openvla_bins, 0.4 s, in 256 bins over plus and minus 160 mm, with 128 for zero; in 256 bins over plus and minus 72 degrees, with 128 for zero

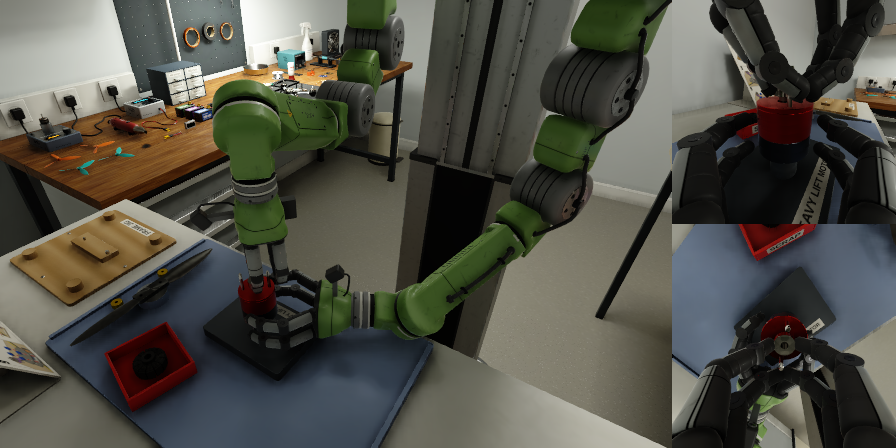R -109 82 619, 0 83 56, -32 -53 79, 18, tips 18 -16 146, 18 18 146, -18 6 143, -18 -6 143. L -123 136 649, -100 -3 4, 5 -56 83, 72, tips 19 44 146, 18 -44 146, -18 -43 147, -18 44 146. Base. Camera 549, 0 -83 -56

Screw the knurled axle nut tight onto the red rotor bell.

126 135 119 128 200 177 7 128 128 128 128 128 128 128 128 128 128 128 128 128 128 128 128 128 128 147 128 128 128 128 128 128 128 128 128 128 128 128 128 128 128
